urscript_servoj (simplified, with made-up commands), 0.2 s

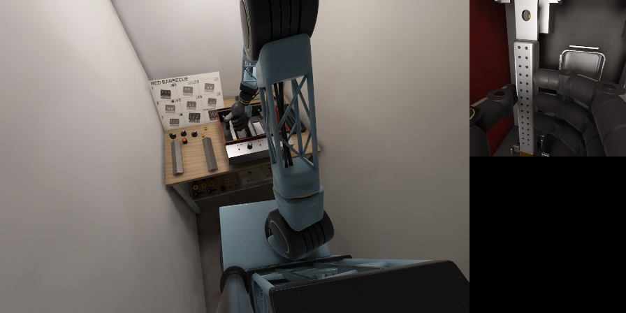R joints -17 34 -17 110 35 45 58, 669 106 88, -4 26 -97, 11 -96 -26, 17, tips 0 -47 177, 30 -7 162, 0 -7 162, -30 -7 162. Torso joints 497. Base. Camera 9 195 795, 53 -7 -84, -13 -99 0
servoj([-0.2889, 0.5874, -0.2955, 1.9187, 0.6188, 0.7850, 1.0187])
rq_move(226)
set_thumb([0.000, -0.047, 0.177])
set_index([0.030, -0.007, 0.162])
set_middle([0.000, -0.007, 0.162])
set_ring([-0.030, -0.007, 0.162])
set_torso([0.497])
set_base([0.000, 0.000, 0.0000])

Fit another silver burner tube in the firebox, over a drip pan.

servoj([-0.2832, 0.5948, -0.2908, 1.9202, 0.6244, 0.7781, 1.0110])
rq_move(251)
set_thumb([0.000, -0.022, 0.172])
set_index([0.030, -0.017, 0.154])
set_middle([0.000, -0.017, 0.155])
set_ring([-0.030, -0.017, 0.155])
set_base([0.000, 0.000, -0.0002])
